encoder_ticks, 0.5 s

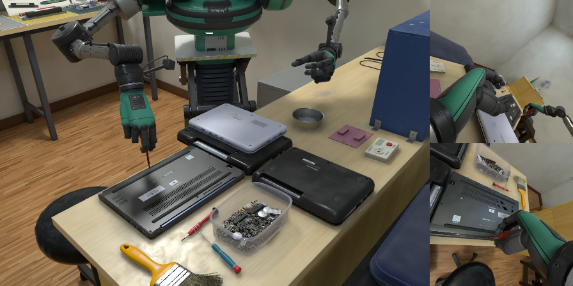R joints 49 53 -45 105 51 -74 22, 531 -233 89, -13 -10 -99, 95 28 -15, 9, tips 15 33 124, 24 59 125, 6 56 125, -10 43 56, -22 42 51. L joints -66 58 32 138 41 22 95, 363 211 207, 37 -93 -2, -93 -36 -3, 42, tips 15 -18 124, 23 -75 126, 6 -75 125, -10 -40 66, -21 -39 60. Torso joints 227. Base. Camera 1373 -137 584, -85 8 -51, 11 99 -2
2602,2652,1539,3247,2628,1210,2296,9,15,33,124,24,59,125,6,56,125,-10,43,56,-22,42,51,1293,2714,2407,3615,2515,2300,3128,42,15,-18,124,23,-75,126,6,-75,125,-10,-40,66,-21,-39,60,227,0,0,2048

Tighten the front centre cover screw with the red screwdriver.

2598,2561,1540,3253,2417,983,2767,1,17,49,119,22,49,122,6,53,124,-10,44,56,-21,42,50,1295,2714,2407,3614,2516,2298,3127,42,15,-18,125,23,-75,126,6,-75,125,-10,-41,66,-21,-39,60,227,0,0,2048
